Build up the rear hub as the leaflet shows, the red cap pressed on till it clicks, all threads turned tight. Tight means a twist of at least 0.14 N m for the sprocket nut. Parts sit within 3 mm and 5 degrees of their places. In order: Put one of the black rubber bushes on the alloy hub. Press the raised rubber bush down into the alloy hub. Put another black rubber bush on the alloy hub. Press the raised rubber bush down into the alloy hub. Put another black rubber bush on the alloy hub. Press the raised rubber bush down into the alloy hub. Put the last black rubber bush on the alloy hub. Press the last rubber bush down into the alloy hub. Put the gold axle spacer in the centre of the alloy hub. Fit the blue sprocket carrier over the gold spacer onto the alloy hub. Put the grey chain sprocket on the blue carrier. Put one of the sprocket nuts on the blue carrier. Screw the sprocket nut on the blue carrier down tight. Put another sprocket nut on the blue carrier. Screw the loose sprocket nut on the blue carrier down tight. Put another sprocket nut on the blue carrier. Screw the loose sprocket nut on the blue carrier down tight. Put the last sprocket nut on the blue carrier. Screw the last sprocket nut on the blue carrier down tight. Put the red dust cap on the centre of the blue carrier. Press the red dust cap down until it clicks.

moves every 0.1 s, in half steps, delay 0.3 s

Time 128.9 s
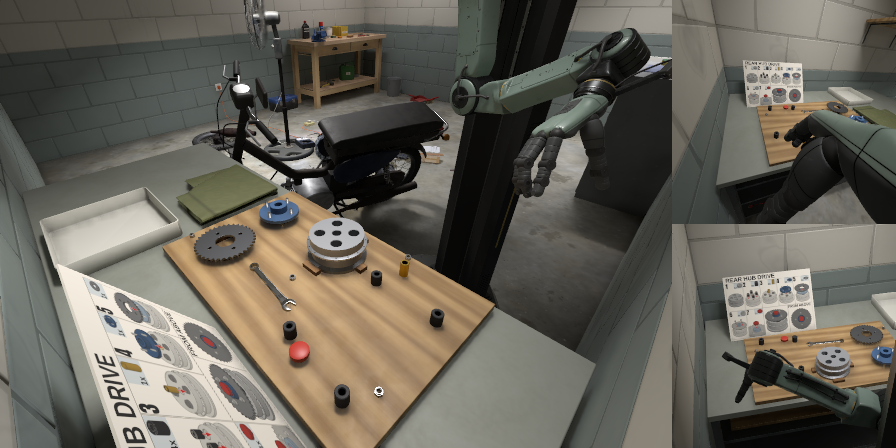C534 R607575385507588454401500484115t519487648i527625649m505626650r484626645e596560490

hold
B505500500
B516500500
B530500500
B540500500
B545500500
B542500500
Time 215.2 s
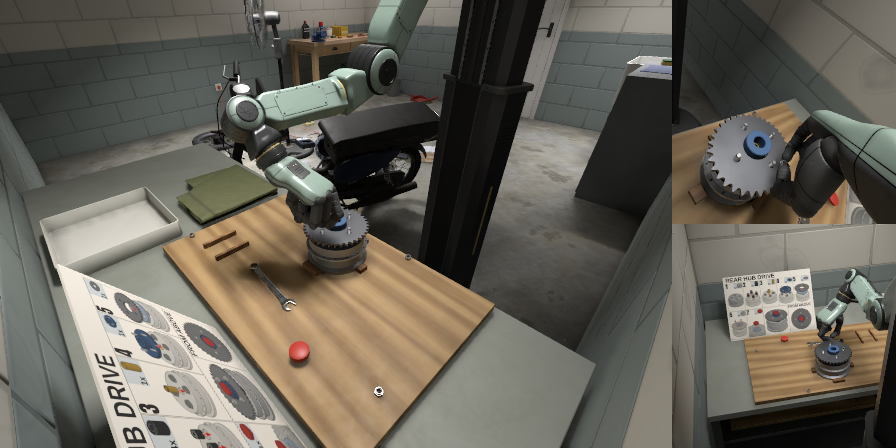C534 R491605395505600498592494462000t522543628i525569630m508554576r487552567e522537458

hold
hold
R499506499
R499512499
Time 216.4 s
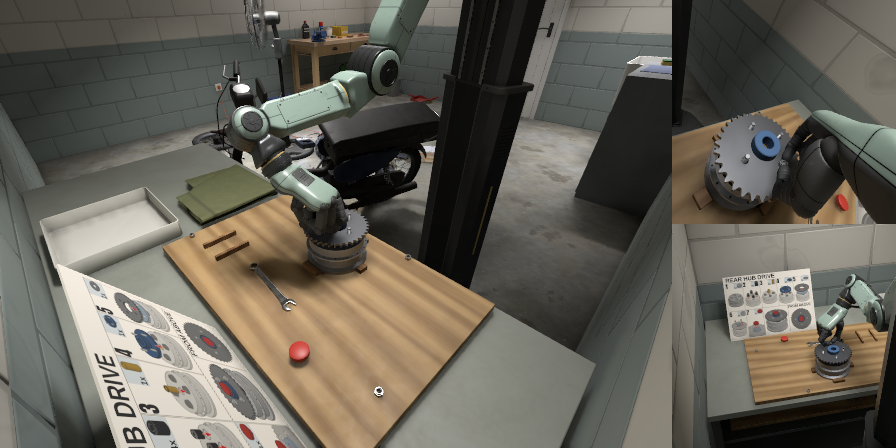C534 R491609396507600498588493453000t522543628i524569631m508554576r487552567e523539460

R500504503500534500500
R500502503500532500500
R499502501500518500500
R500502500500506500500
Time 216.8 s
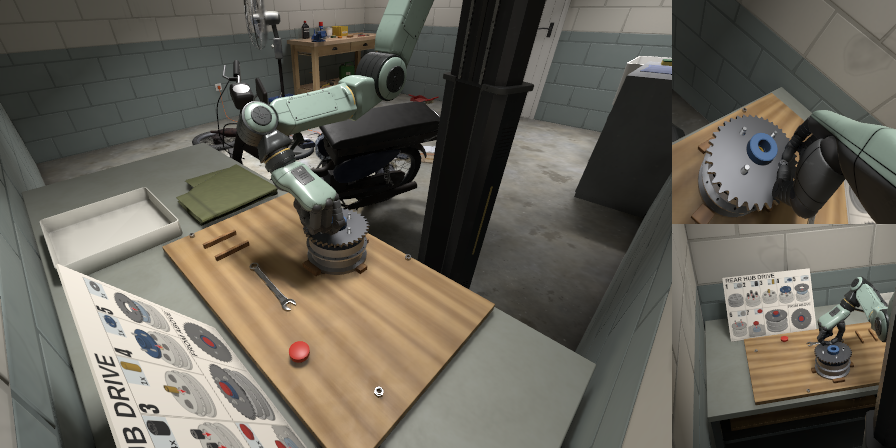C534 R491609396506600497574493433000t522543628i525569630m508554576r487552567e529543466

hold
hold
Rt501505498i501495497
Rt499500500i500499500
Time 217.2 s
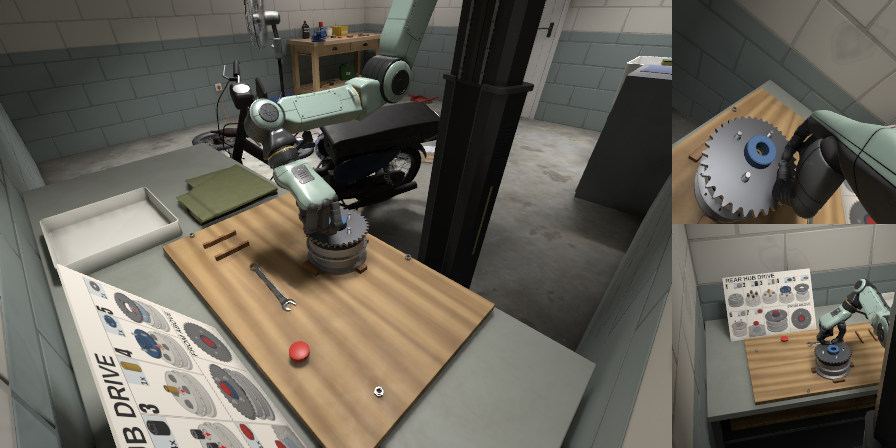C534 R491609396506600496568493427001t522542628i525570631m508554576r487552567e531544468

Rt500499500i500501500
hold
Rt500499500i500501500
Rt500498500i500501500
Rt500495500i499505500m500500501r500500501
Rt501494500i499507500m500499506r500498505
Rt500497500i499505500m500500507r500497508
Ri499501500m500500507r500497508
R501500501500500503500i500499500m500500507r500499506
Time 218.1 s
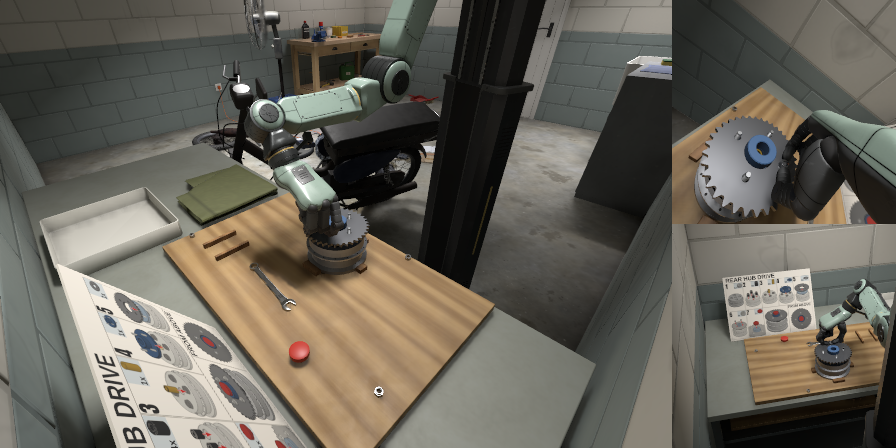C534 R491609396506600496568493427008t522537628i524575630m508553577r487551569e531544469

R503498503503500506500m500499506r500500504
R503498503504500507500r500500503
R503498500501500504500m500500502
Rm500500502
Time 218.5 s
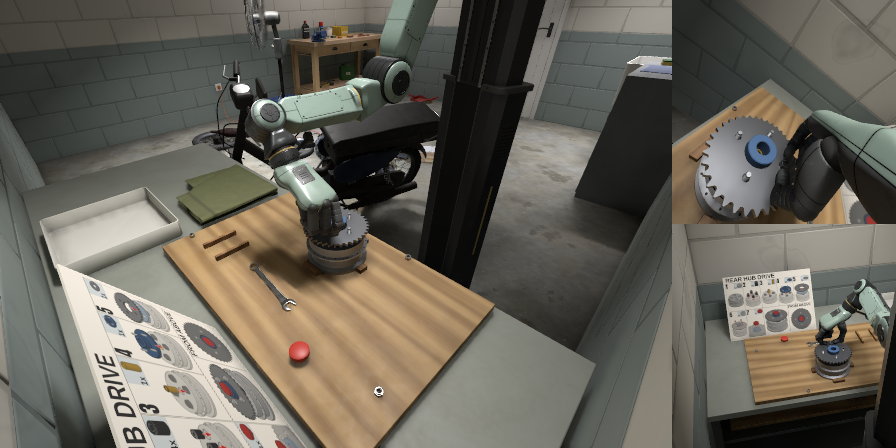C534 R491609396503600497568496427009t522536628i524576631m508553587r487549578e532545469

Rm500500501
hold
R497502506
R496504516
R491504514
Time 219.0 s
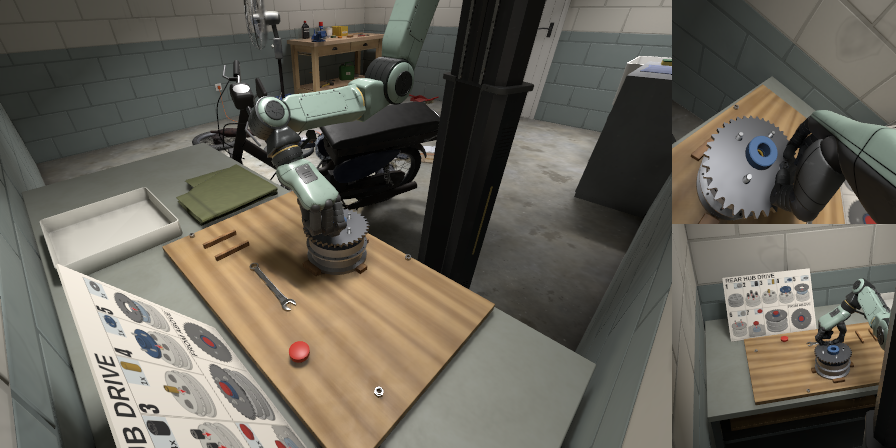C534 R491609396502600498568497427009t522536628i524576631m508552589r487549580e533545469

R484502499
R475500491
R465500493
R483500483i500497499
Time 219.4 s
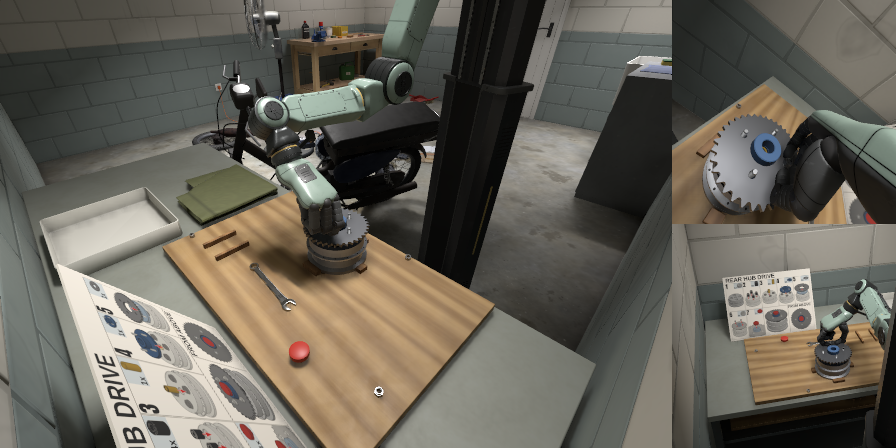C534 R490609398502600498568497427010t522536628i523578631m508552589r487549580e532545469

R523500458i500496499
R541500459i500499499
R528498492
R513498518i500501500
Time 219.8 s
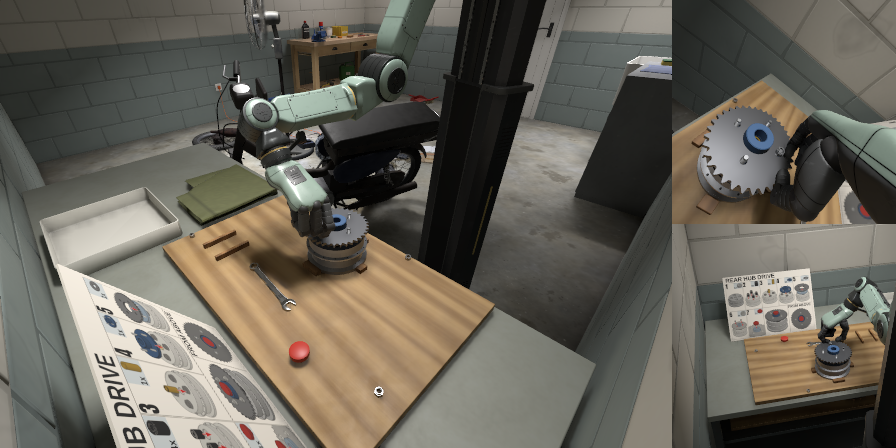C534 R486609396502600498568497427009t522536628i524577631m508552589r487549580e529543467

R508500528t501500501
R514502525
R525502517t504500501
R516502516t505501500
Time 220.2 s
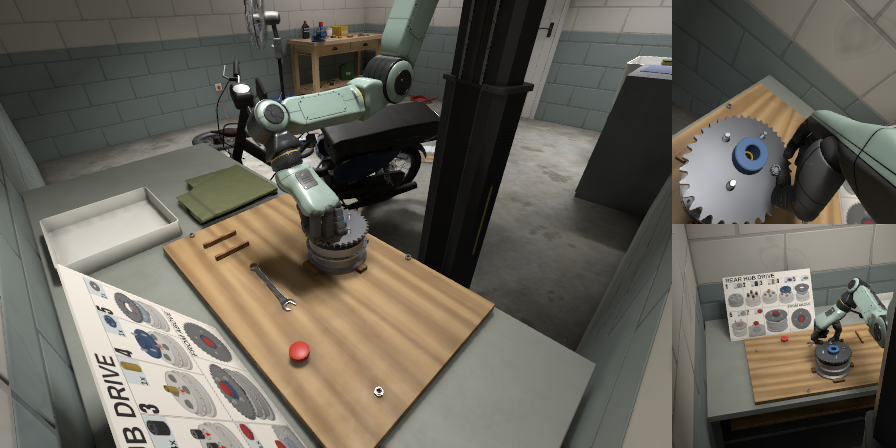C534 R492609393501600498568498427009t519536628i524576630m508552589r487549580e533545468

R487502524t503503499
R469502520t501502499
R473500501t499501499
R482500490
